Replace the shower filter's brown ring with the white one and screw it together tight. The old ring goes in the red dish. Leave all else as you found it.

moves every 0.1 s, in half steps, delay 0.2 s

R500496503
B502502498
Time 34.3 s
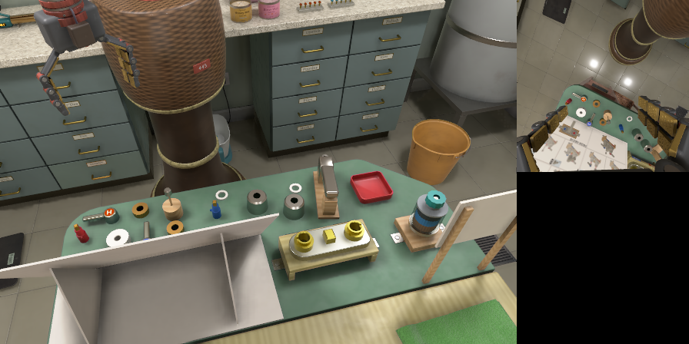C545 R420605410500600501574499567132e425459482

B507505492
B515511483
B523516475
B530521467
B536525461
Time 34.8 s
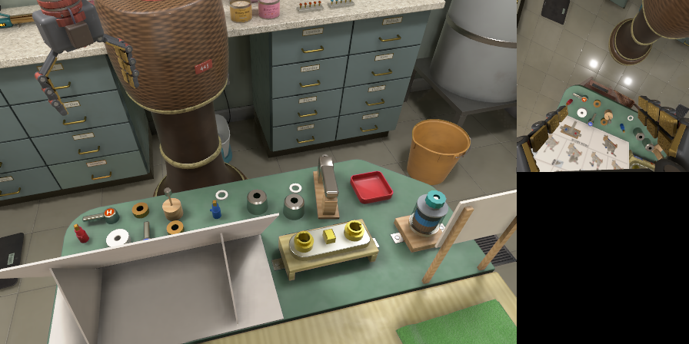C545 R420604409500600501576499565132e427459481

B540528456
B543529454
B544530453
B543530453
B541528455
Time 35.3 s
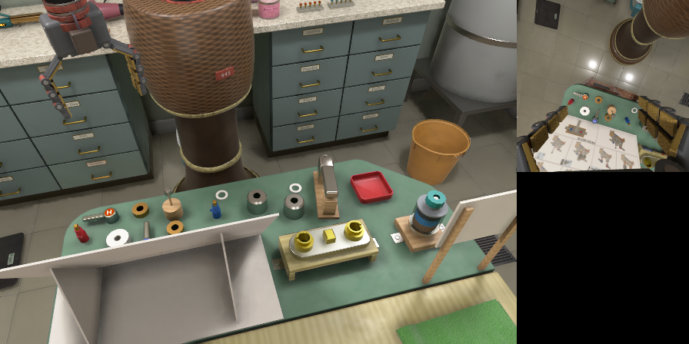C545 R424604405500600501585499553132e439459475

B537525459
B533522465
B526519471
B519514479
B510508488
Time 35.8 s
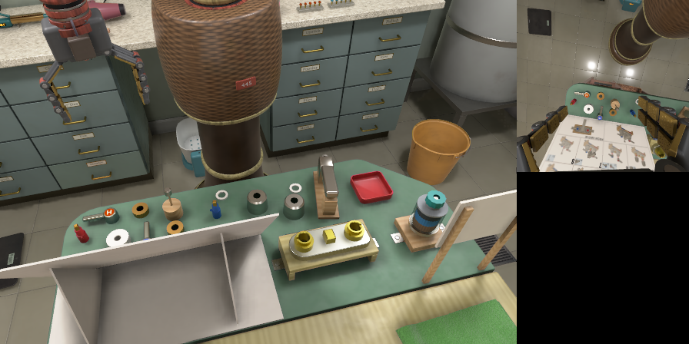C545 R426605400500600501591499542132e452459468

hold
hold
hold
hold
hold
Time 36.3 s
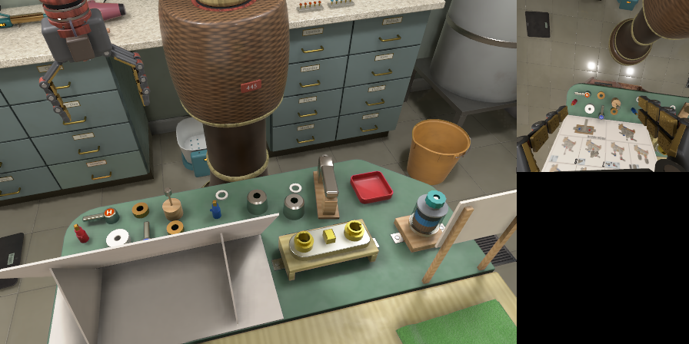C545 R426604400501600500593499538132e455459466

hold
hold
hold
hold
hold
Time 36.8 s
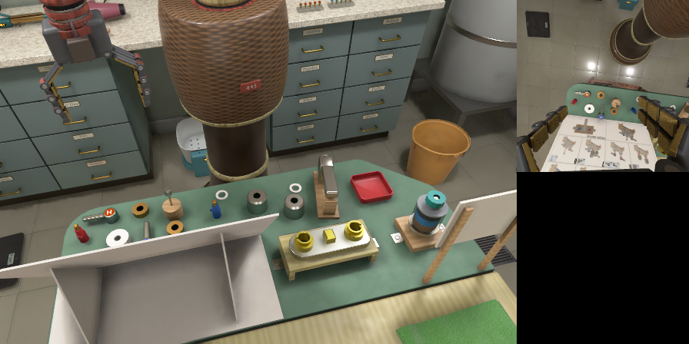C545 R427605399500600501592499538132e455459465

R518498500500504500468
R539498497500508500500
R569500491499514502500
R592500489499520502500
R608502488498522499500
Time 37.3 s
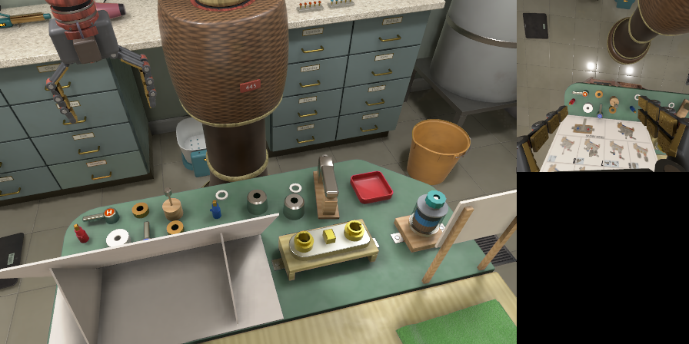C545 R431605398500600501594500535130e457459465

R612502485498524499500
R613502484499524497500
R614502485499524497500
R614504485499524497500
R613504486499526497500
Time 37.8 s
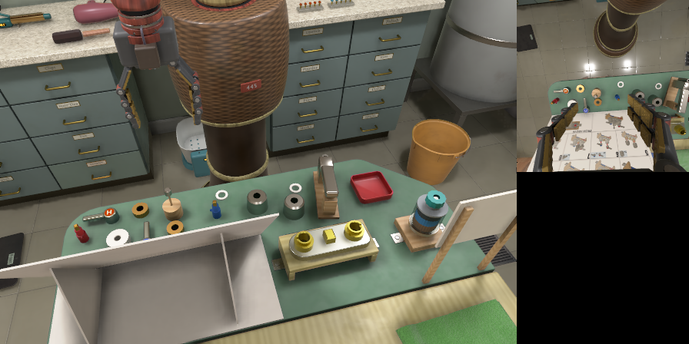C545 R458606394499600500599501515100e468458464

R614502485499526497500
R614502485499524497500
R614502485499524497500
R614502485499524497500
R615502483499526497500
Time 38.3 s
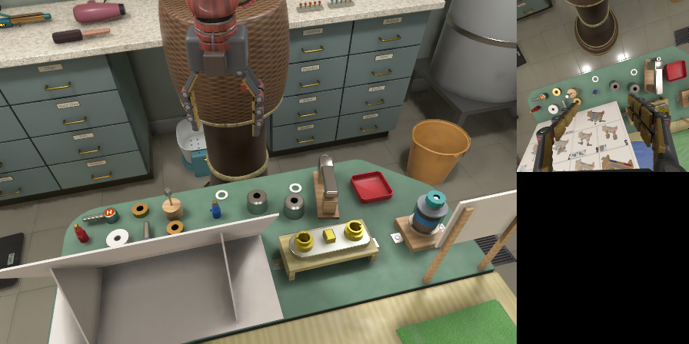C545 R484607390499600500600501495100e480460461

R614502485499526497500
R613502484499524497500
R613502484501524498500
R613502484501524498500
R613502482499526497500
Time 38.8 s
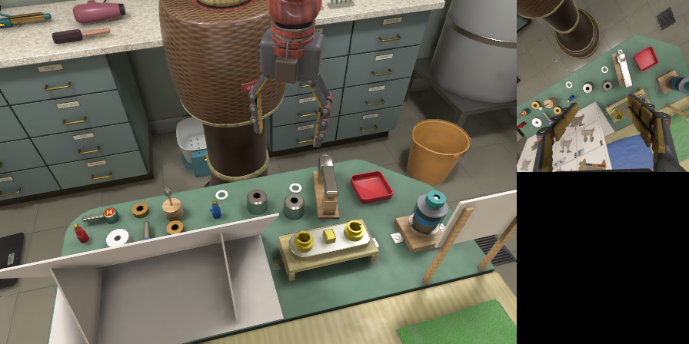C545 R515609385499600500596501471100e494463457

R613502484499526497500
R611504483499524497500
R610502485499524497500
R609502482499524497500
R605502485499524497500
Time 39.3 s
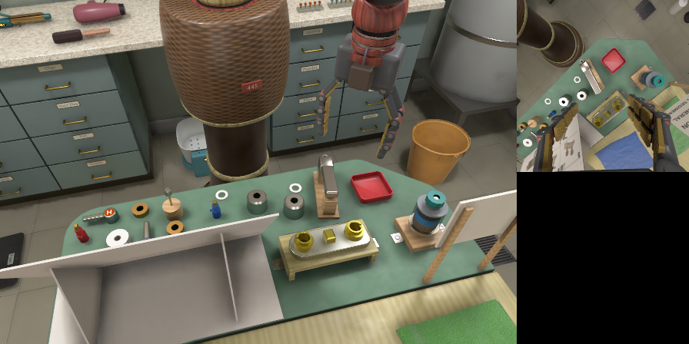C545 R544611380499600500587501451100e508470452

R596502485499522497500
R575500488499518497500
R550498493499512497500
R523496498
hold
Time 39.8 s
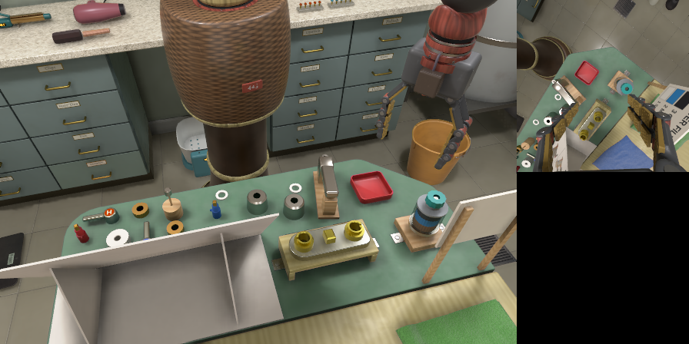C545 R568612376499600501576501436100e521478448

R496496500
hold
hold
hold
hold
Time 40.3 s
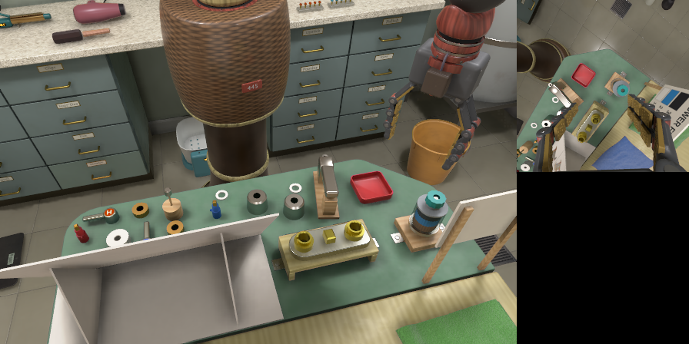C545 R570612376500600500576500435100e523480448

R496494505
R494492504
hold
hold
hold
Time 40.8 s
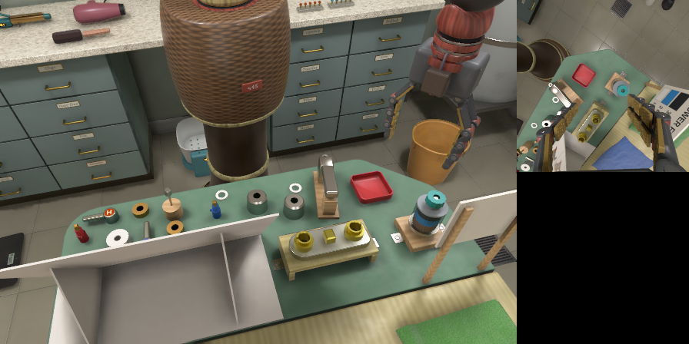C545 R570611376500600500576500435100e523479448

R506504496500526500460
R513510491500554500460
R520516487500582500460
R523520485500596500500
R526520484499604497500
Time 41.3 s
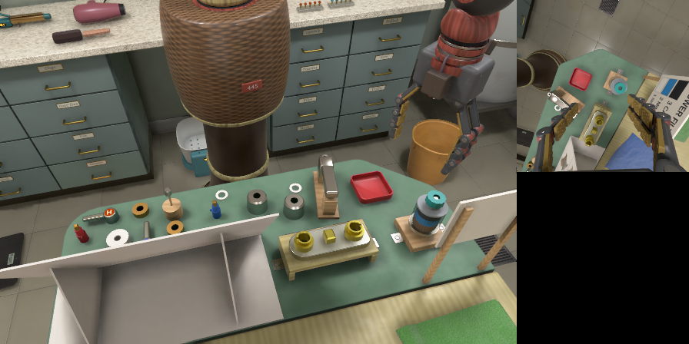C545 R572613375500600500558500419100e524481447

R528522485499604497500
R528520485498606499460
R526520484498602499466
R523516485498590499500
R517514488499572497500
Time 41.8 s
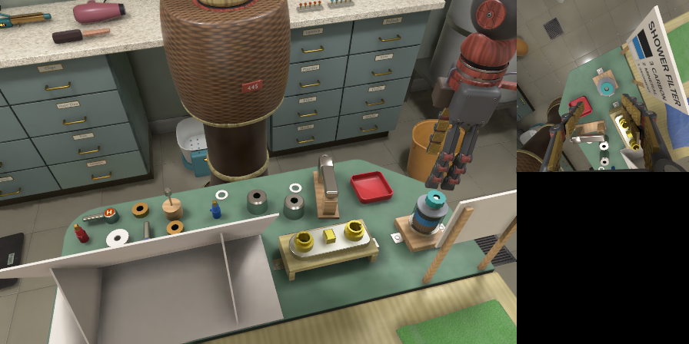C545 R579619370499600501472500404073e529489443

R509504495499542497500
R500500500500516500500
hold
hold
R497498501498500499500
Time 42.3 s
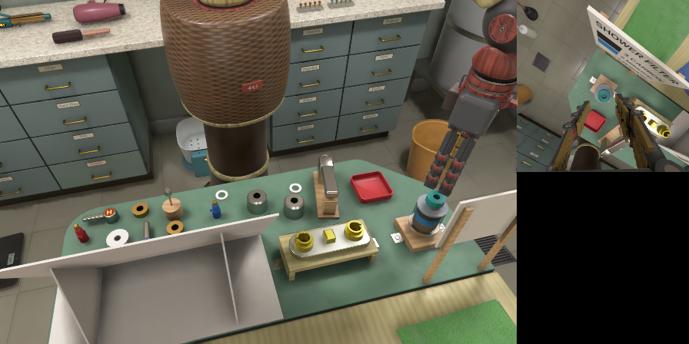C545 R583622368500600500434500424052e531493440

hold
R496496503
hold
hold
hold
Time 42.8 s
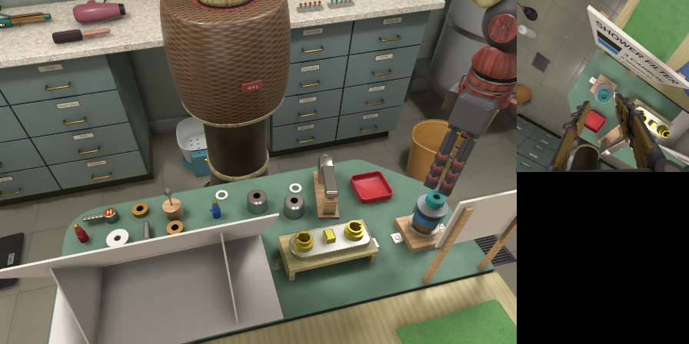C545 R583622368500600500434500424052e531493440

R496512498
R497530496
R497548496
R497552496
R496546498
R497534501
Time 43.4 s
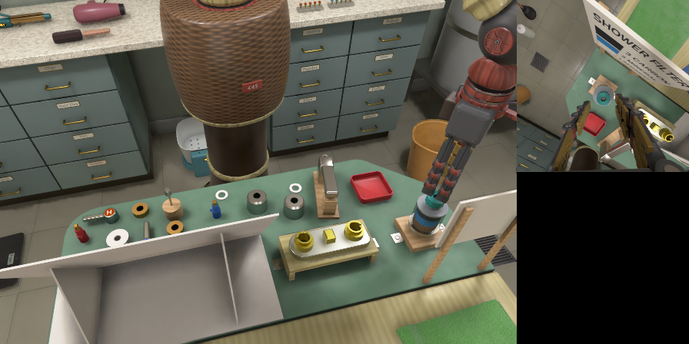C545 R583628368500600500435500424052e533497439

R497516501
hold
hold
R496496503500500500468
hold
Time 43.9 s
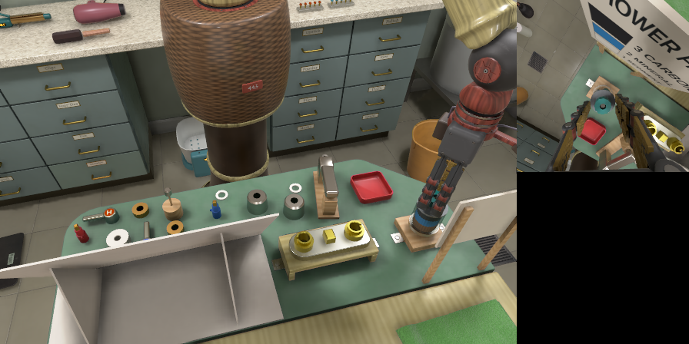C545 R583636367500600500435500424052e534502437

hold
hold
hold
hold
hold
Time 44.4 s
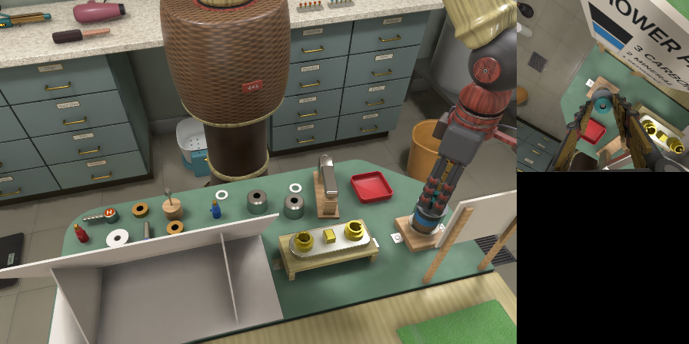C545 R583636367500600500435500424039e534502437

hold
hold
hold
hold
hold
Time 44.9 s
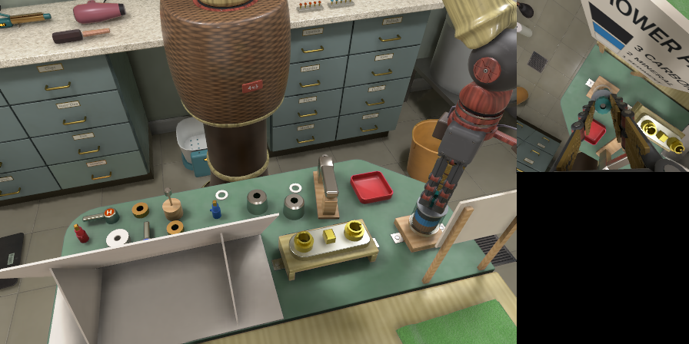C545 R583636367500600500435500424031e534502437

hold
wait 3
R496494503500454500500
R496494503500408500500
R496494503500382500500
R496494503500382500500
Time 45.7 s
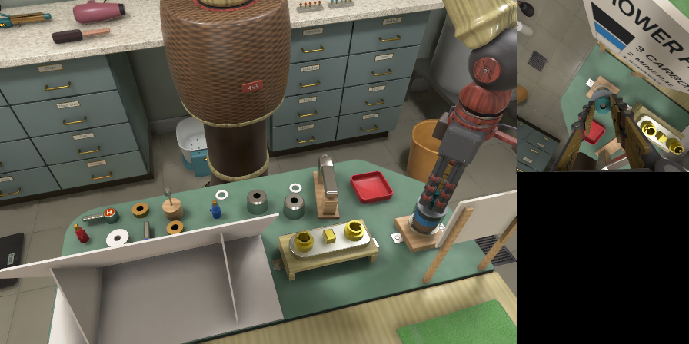C545 R583636367500600500442500419031e534502437

R497492501500380500500
R497492501500380500500
R497492501500380500500
R497492501499380502500
R497492501499380502500
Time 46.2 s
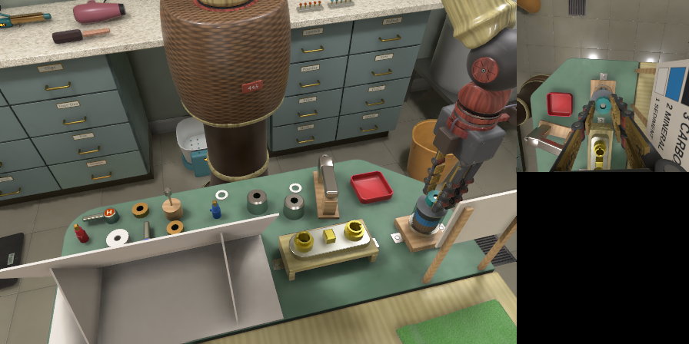C545 R583636367500600500540500408031e533502437

R497492501499380502500
R497492501500380500500
R497492501499380502500
R497492501499380502500
R497492501499388502500
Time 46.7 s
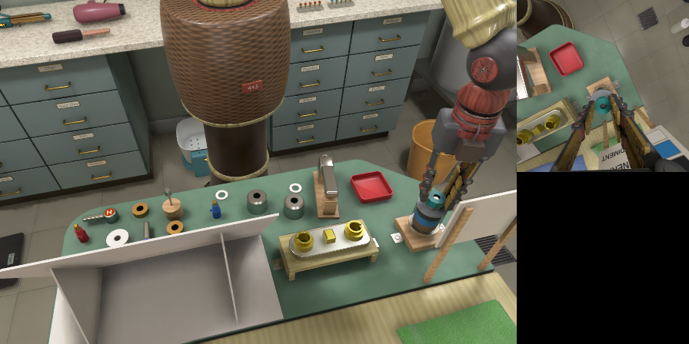C545 R583636367500600500599500488031e533502437

R497492501499428502500
R497492501499470502500
hold
hold
R499490502499454502500
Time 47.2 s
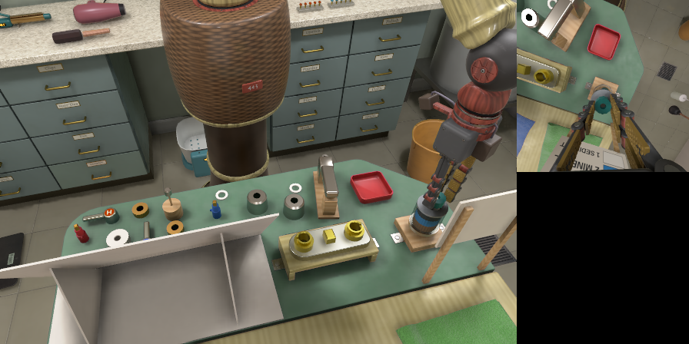C545 R583636367500600500582499558031e533502437

R499490502499408502500
R499490502499382502500
R497490501497380501500
R496490503498380499500
R496490503498380499500
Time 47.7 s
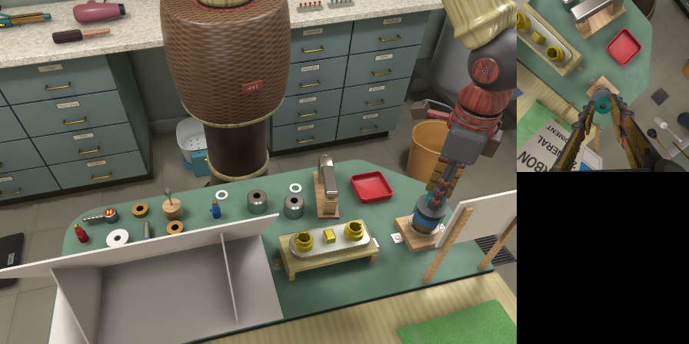C545 R583636367500600501543499590031e533502437

R496490503498380499500
R496490503498380499500
R496490503498382499500
R496488503498382499500
R496488503498380499500
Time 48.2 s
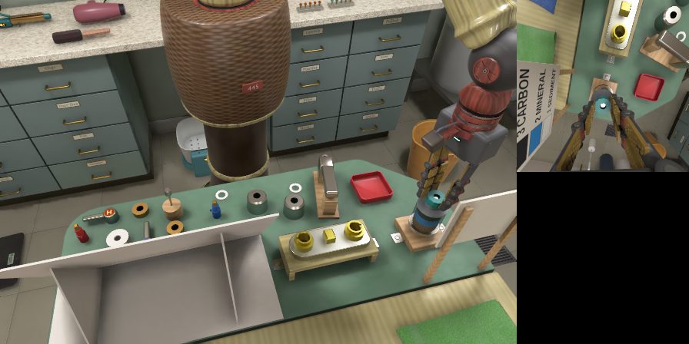C545 R583636367500600501444500583031e533502437

R496488503498380499500
R496488503498380499500
R496488503500388500500
R496488503500426500500
hold
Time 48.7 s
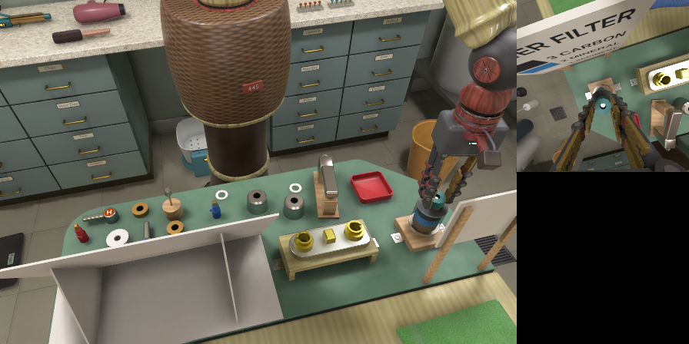C545 R583635367500600500400500494031e533502437

R496488503500494500500
hold
hold
R496488503500502500511
hold
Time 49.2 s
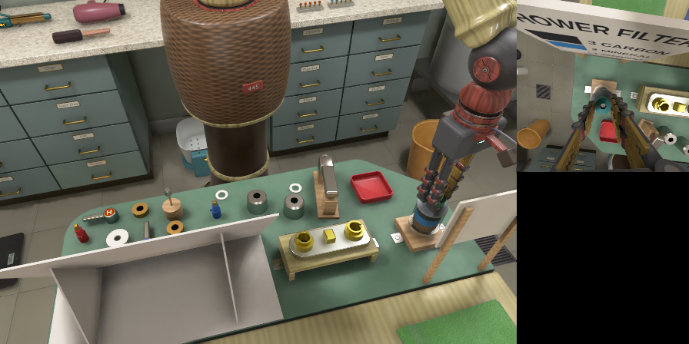C545 R583635367500600500407500462031e533502437

hold
hold
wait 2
R497504501500500500500
hold
R497498501500524500500
